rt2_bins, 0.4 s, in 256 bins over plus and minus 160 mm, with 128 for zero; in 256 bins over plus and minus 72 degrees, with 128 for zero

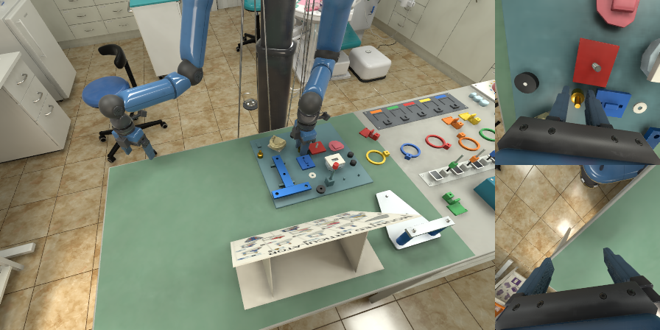R 492 -397 66, 0 0 -100, 0 100 0, 94. L 271 202 23, 0 0 -100, 85 53 0, 31. Base. Camera 957 211 761, -58 -21 -79, -29 96 -4

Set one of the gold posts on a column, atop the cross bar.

0 128 128 128 128 128 128 0 128 128 128 128 128 127 203 128 128 128
